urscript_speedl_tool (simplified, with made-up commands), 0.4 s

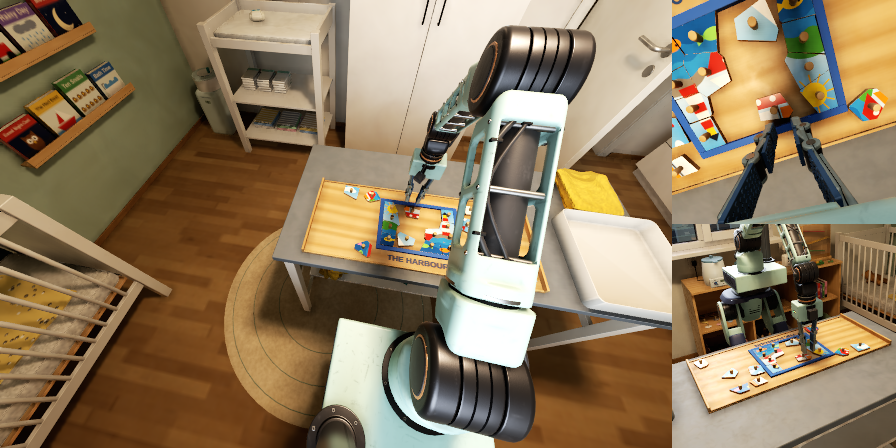R 274 656 553, 0 100 0, -96 0 26, 24. Base. Camera 727, 0 83 56, 100 0 0

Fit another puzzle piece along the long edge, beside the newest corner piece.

speedl(in_tool([-0.016, 0.280, 0.001, 0.01, 0.00, 0.00]), a=5)
rq_move(211)
set_base([0.000, 0.000, 0.000])
